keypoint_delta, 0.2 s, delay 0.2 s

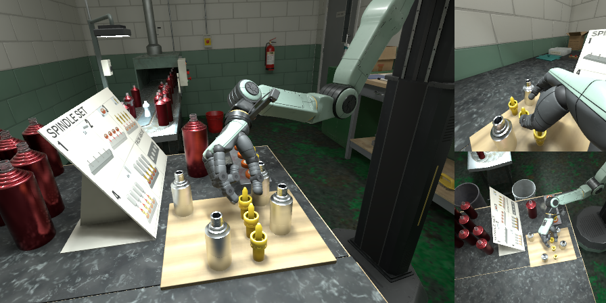R 23 284 436, 31 75 -58, -79 -14 -60, 27, tips 20 24 149, 20 88 150, 7 52 90, -13 48 79. Base. Camera 391, -2 41 91, 100 4 0

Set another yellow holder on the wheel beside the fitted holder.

R504522493496500498503501503t500503500i500496500m500500500r500500500 B500500500
